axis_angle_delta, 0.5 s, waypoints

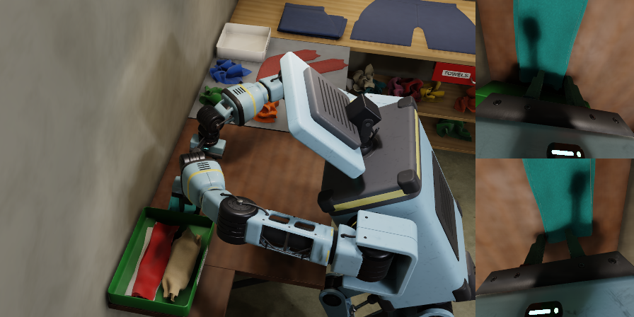R 603 -233 19, 8 5 -100, 100 0 8, 40. L 602 -32 19, 8 -3 -100, -100 0 -8, 39. Base. Camera 231 1203 1387, 13 -73 -67, -98 -20 3

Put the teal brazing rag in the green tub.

right position: 0.0 0.0 -0.5
left position: 0.0 0.0 -0.5; rotation: -0.57 0.74 -0.34 0.1
base: 0.0 0.0 0.0
